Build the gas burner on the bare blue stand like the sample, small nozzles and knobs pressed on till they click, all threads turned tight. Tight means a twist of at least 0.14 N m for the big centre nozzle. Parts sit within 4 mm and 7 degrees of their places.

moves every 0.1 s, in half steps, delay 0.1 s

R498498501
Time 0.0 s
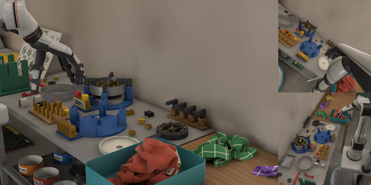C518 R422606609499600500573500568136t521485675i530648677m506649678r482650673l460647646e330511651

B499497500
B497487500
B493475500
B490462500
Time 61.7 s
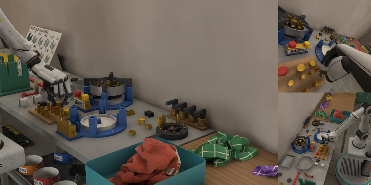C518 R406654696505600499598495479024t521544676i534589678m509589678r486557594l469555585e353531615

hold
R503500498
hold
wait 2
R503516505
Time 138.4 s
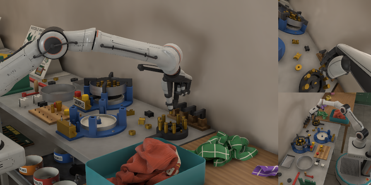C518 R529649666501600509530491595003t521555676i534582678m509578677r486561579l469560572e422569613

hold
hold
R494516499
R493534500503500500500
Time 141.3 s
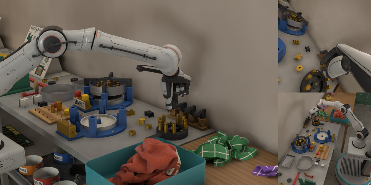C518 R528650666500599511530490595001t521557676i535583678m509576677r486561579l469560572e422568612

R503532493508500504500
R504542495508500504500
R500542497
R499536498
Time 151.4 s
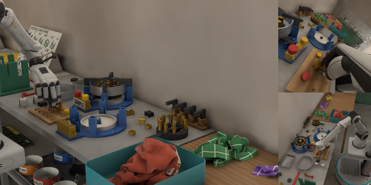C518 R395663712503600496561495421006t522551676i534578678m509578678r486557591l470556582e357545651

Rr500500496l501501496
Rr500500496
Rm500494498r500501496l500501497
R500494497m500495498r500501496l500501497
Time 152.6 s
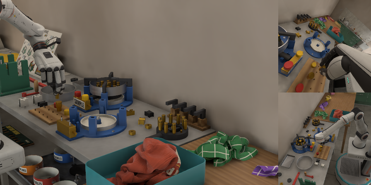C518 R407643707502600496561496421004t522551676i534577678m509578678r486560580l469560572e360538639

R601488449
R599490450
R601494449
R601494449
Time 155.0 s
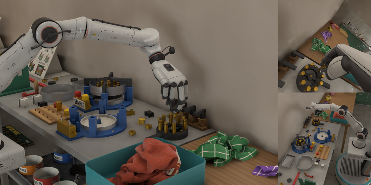C518 R536645645500600497561497421004t521552676i534577678m508577678r486561580l469560572e417567630

R511516495
R502508499t500513496i498493497m500494497
Rt499510497i498494498m500495498
hold
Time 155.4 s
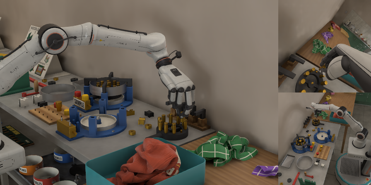C518 R538649644502600497561497421004t521552676i534577678m508577678r486561580l469560572e418569630

Ri499494498m500495498
hold
hold
hold
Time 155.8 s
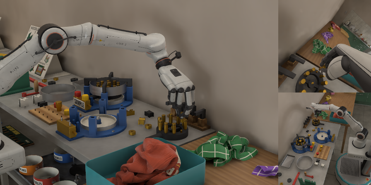C518 R538649644502600497561496421004t521552676i534577678m509578678r486561580l469560572e418569630

hold
R497498502
hold
hold
hold
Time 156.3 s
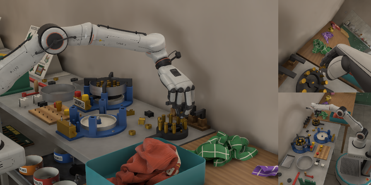C518 R538649645502600497561496421004t521552676i534577678m509578678r486561580l469560572e418569630

R494514502498500497500
R491532504497500495500
R492542503t501511496m500494497
R497540500499500498500t501510497
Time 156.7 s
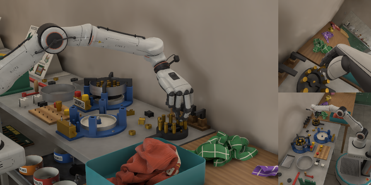C518 R537653645504600495561494421004t521552676i534577678m509578678r486561580l469560572e417568631

R497536500
R497530502m500495498
R494524499t501512497
Rt501514496i498494497m500495498
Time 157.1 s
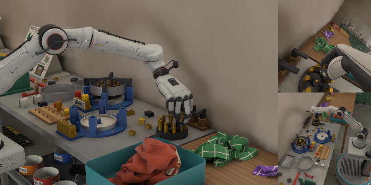C518 R537659646505600495561493421004t521551676i534577678m509577677r486561580l469560572e418570632

R498506497t501516495i498493497m499495498
R499492496i497491497m499494498
R499490496
Rt502510497i498493497m500496498
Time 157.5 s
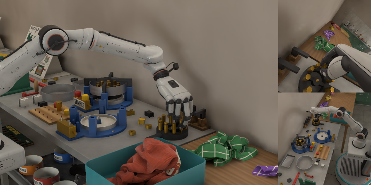C518 R537660645504600495561493421004t520552676i534578678m508576678r486561580l469560572e418570632

Rm500497498
hold
R498494501
R498482501
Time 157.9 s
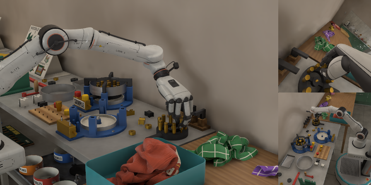C518 R537660645504600495561494421004t520552676i534578678m508577677r486561580l469560572e418570632

R497468500
R496458498
R497458500
R499466498
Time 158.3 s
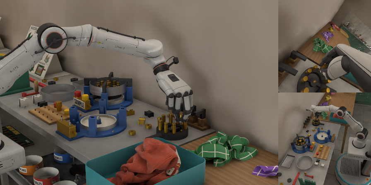C518 R537652645504600495561493421004t520552676i534578678m508577677r486561580l469560572e417568631

R499476498
R499488498
R497494500
hold
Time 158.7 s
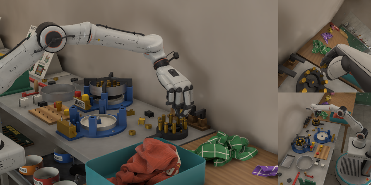C518 R537649645504600495561494421004t520552676i534578678m508577677r486561580l469560572e416567631

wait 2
R499508498504500499500
R498520497507500500500
R498534497509500499500t503511497i498492497
R499542498507500500500t503510497m500497499
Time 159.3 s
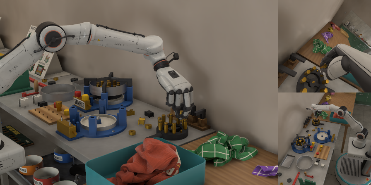C518 R537652645504600498561496421004t520552676i534578678m508577677r486561580l469560572e417567630

R496542498504500499500t502511497
R497534500t502510497
R497526500t502512496i498491497m500496498
R498522501t503513496
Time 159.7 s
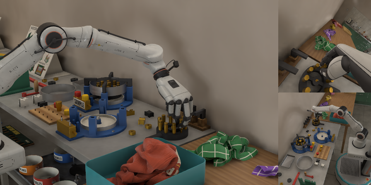C518 R537661645505600501561498421004t521552676i534578678m508576677r486561580l469560572e417568630

R497520500t503515496i498491497m500496499
Rt503517495i498491497m500496499
R498504497t502516495
R498494497i498493498m500493497
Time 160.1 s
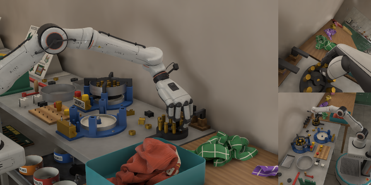C518 R537662645505600501561498421002t522553676i534576677m508576677r486561580l469560572e418568630

R498494497
Rt500510497i498495498m500495498
hold
hold
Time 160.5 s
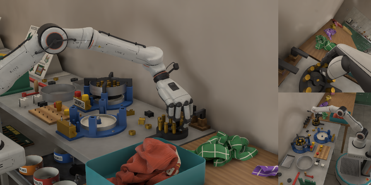C518 R537662645505600501561498421003t522553676i534578678m508577678r486561580l469560572e418568630

R497482500
R497466500
R497454500i498494498m500495497
R497458500t500510497
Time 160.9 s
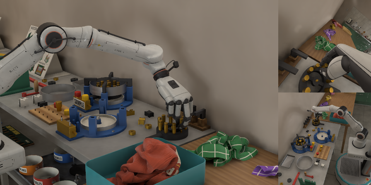C518 R537657645505600501561498421003t522553676i534578678m508577678r486561580l469560572e416566629

R500468500
R500478500
R497488500
R497492500
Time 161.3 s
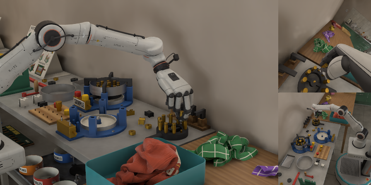C518 R537652645505600501561498421003t522553676i534578678m508577678r486561580l469560572e416566629

hold
hold
hold
R497520500498500497500
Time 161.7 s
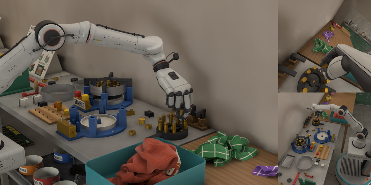C518 R537651645505600501561498421003t522553676i534578678m508577678r486561580l469560572e416565629

R497540500495500496500
R496552501495500496500t500511497
R498546501t500510497
R496542501
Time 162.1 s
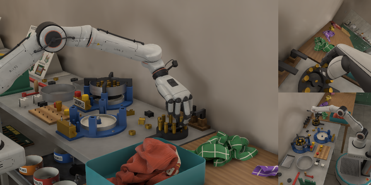C518 R537661645507600498561494421003t522553676i534578678m509577678r486561580l469560572e417568631

R497532502
R497516502
Rt500511496
R497504500t500513495i498492497m500493497
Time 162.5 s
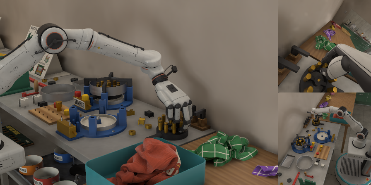C518 R537664645508600498561494421003t522553676i534578678m508577677r486561580l469560572e418569631

R497498500t501515495
hold
R497498500
Rt500512496
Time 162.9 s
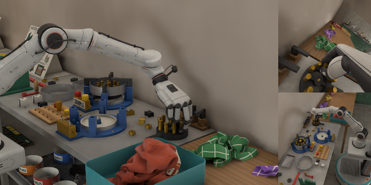C518 R537664645507600498561494421002t523554676i534578678m509577677r486561580l469560572e418569631

Rt500511497i498493498m500494498
Rt500507498i499495498m500496498
Rt500502499i500498499m500499499
Rt500500499i500501500m500501500
Rt500499500m500501500
Rt500499500i499502500m500502500
Rt500498500i499502500m500503500
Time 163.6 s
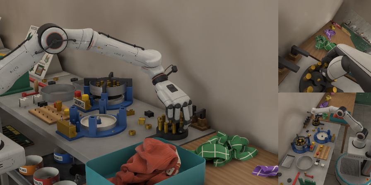C518 R537664645507600498561494421007t523552676i534581679m509579677r486561580l469560572e417569631

Rt500494500i499507499m500508500r500499502l500499502
Ri500507499m500509500r500498506
Rt499497501m500507501r500498505l501497507
R499496498i500501501m500502501r500498509l501499504
